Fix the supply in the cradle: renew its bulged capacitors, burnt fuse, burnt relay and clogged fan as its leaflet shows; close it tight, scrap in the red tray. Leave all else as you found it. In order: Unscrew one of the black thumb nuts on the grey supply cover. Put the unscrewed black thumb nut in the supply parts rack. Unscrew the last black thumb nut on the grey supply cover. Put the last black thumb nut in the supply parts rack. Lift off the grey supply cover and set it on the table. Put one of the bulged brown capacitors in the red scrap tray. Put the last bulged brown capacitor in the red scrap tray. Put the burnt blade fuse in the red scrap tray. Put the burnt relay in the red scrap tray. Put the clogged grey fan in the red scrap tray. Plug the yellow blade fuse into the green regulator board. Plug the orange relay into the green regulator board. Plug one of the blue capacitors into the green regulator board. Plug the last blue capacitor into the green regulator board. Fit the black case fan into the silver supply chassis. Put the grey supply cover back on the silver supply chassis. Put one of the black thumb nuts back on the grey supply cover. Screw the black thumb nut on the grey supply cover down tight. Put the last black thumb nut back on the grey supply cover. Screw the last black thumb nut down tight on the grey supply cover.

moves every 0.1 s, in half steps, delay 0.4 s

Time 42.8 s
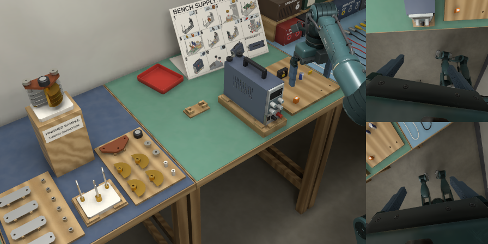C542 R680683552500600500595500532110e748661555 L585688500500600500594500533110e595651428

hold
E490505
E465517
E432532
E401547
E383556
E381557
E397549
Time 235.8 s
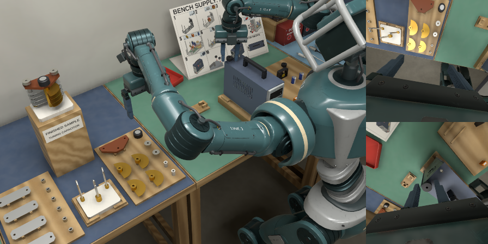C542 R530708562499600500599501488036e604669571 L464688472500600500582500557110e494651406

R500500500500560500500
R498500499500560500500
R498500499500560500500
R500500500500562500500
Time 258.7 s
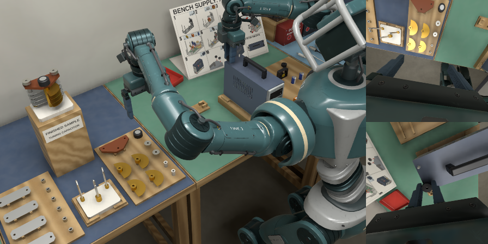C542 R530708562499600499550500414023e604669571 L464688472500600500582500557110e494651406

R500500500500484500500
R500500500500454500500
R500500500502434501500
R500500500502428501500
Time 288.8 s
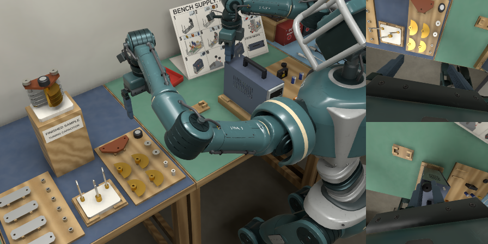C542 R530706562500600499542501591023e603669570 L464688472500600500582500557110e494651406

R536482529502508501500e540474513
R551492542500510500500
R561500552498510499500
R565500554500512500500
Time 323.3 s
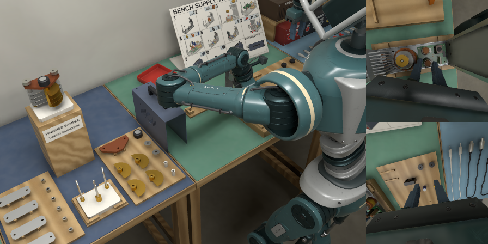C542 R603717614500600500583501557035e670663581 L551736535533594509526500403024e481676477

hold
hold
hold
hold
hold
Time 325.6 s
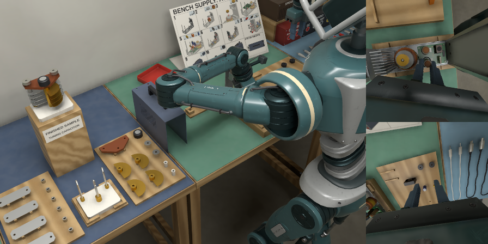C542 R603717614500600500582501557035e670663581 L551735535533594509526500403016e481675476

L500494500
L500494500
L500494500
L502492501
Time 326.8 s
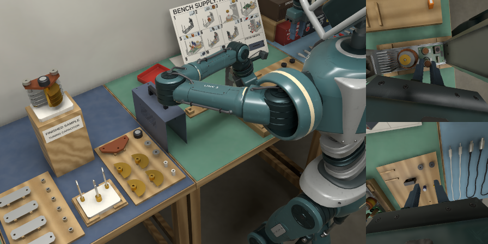C542 R603717614500600500583501557035e670663581 L551730536533594509526500403016e481673477

hold
hold
hold
hold
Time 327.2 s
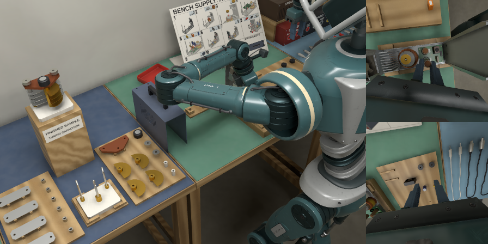C542 R603717614500600500583501557035e670663581 L551729536533594509526500403016e481672477

Re500510500 L489498495499502502500
L476494489
L463490484499502504500
L452486481498502506500
L440484481498502506500
L431484484497504508500
L434488493498512513500
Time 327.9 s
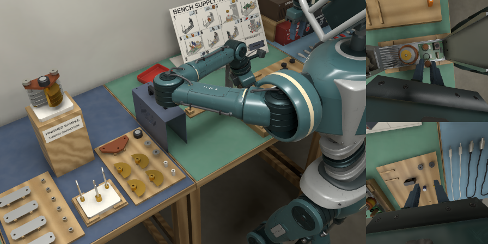C542 R603717614500600500583501556035e670664581 L546728534532595508525500403016e479672473

L441494505500520517500
L448498520501526520500
L452500530502528521500
L456502535503528524500
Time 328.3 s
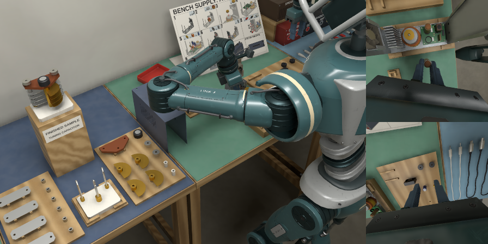C542 R603717614500600500582501557035e670664581 L532724530526596506520501402016e476669465

L457502538503528524500
L454500539502530521500
L451500536502530521500e510484524
L452500535503528524500
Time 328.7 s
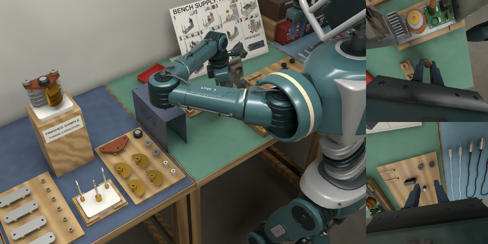C542 R603717614500600500583500556035e670664581 L521724536511599503499503400016e477667470

L452500537503528524500
L451500539504528522500
L452500542504528522500
L452508552508528523500
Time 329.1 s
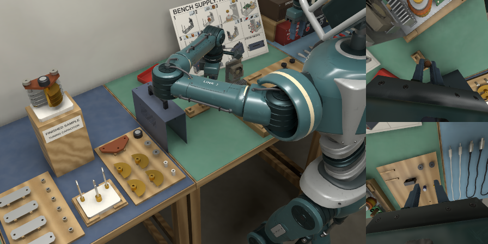C542 R603717614500600500582501557035e670664581 L511724544495600504476503403016e480664475

L451516564514526522500
L450522572517524521500
L449522577520524521500e514510522
L452520576520524521500
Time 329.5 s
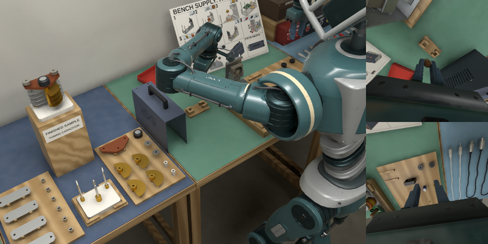C542 R603717614500600500582500557035e670664581 L500725554479597510455500411016e482663480

L452514574520524521500
L450514575520524521500
L452520576518524520500
L455522576518526520500
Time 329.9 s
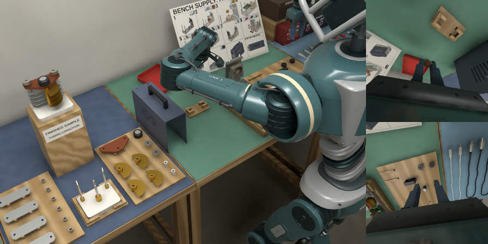C542 R603717614500600500583500556035e670666581 L489730570468591527439502421016e485666485

L459526569518524520500e520526524
L466536559516518516500
L472544551512512511500
L479548541508506506500
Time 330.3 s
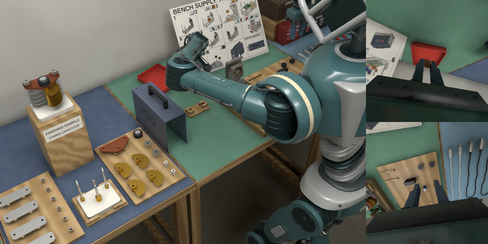C542 R603717614500600500583501556035e670665581 L479734587462581545425501434016e489672490

L484542530508504503500
L490534522
L493526514
L497514508502500501500
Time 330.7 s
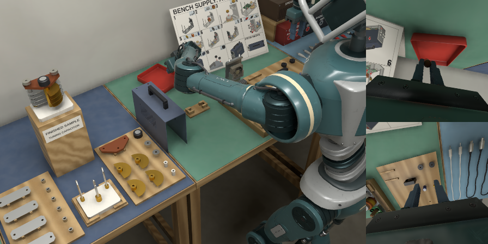C542 R603717614500600500582500557035e670665581 L472741597460573555419499442016e494677495

hold
hold
hold
hold
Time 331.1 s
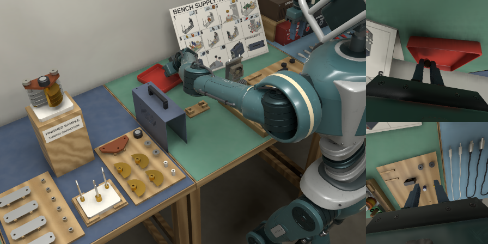C542 R603717614500600500583501557035e670665581 L470748602460571558418500443016e500684500

L500504500
L500508500
L503510499
L501510498
L500508500
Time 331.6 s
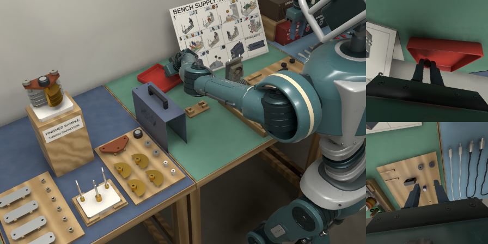C542 R603717614500600500583501557035e670665581 L470748602459571558418499443016e500684500

L499506502
L500504500
L500504500
L500500500
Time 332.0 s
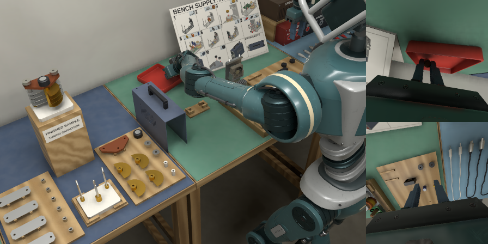C542 R603717614500600500583501557035e670665581 L470750602459571558418500443016e501686500

hold
hold
hold
hold
hold
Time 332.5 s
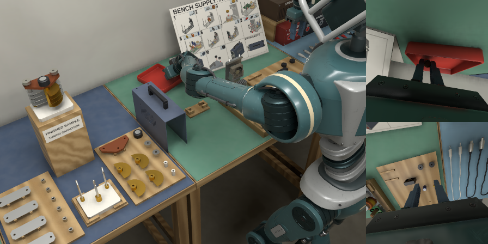C542 R603717614500600500583501557035e670665581 L470751602459571558418500443016e501686500

L500500500500500500515
L500500500500500500510
hold
hold
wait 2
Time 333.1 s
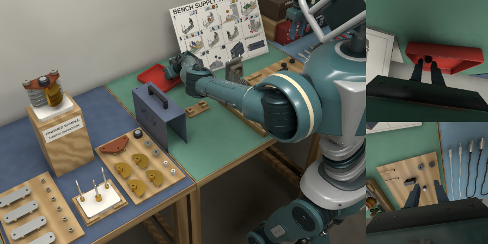C542 R603717614500600500583501557035e670665581 L470751602459571558418500443026e501686500

L502492497
L506482495
L508472488501500498500
L512468479
L516464470
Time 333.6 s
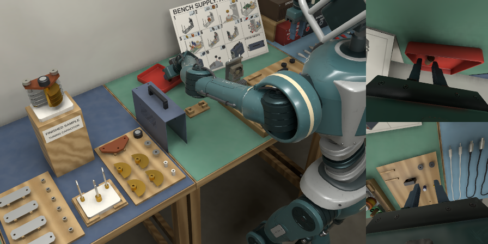C542 R603717614500600500583501557035e670665581 L470751602459571558418500443026e501686500

L523462463
L523460460
L523460460
L519464465
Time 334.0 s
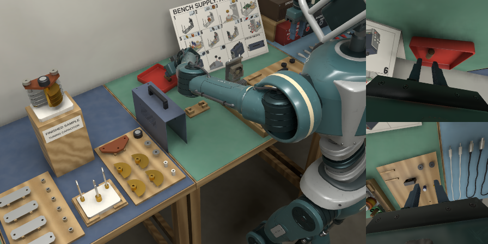C542 R603717614500600500583501557035e670665581 L473743597460571558418500443026e493680494

L515470471
L512480479
L510486485
hold
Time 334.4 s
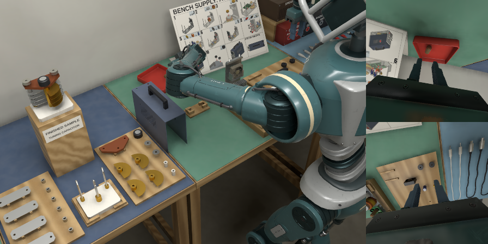C542 R603717614500600500583501557035e670665581 L478734589460570559418501443026e486674486

L501498498
hold
hold
L507496490498500499500
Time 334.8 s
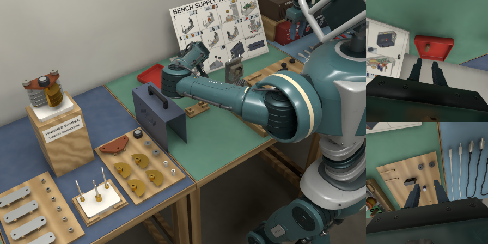C542 R603717614500600500583501557035e670665581 L480731585460571558418501443026e484672483

L515492479495500497500
L520488468492500494500
L526486459488500492500
L534486448485500490500e489472478
Re500500500 L539484440482500487500
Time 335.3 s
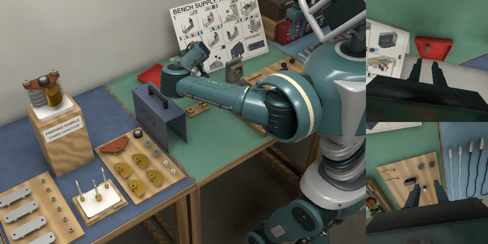C542 R603717614500600500582501557035e670665581 L482730583461572557418501443026e483671482

L544480433480500486500
L547480428479500485500
L547474428479500485500e491470474
L551478426476500486500
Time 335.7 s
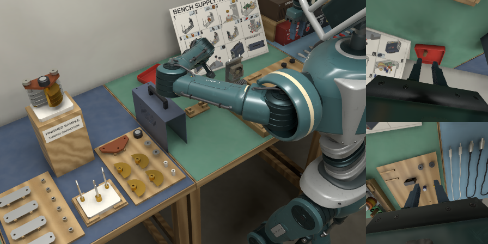C542 R603717614499600500582501557035e670664581 L489726572466580549418501443026e480666477

L561482430476500486500
L568486437479500485500
L572490448479500485500
L578494454479500485500e510486521
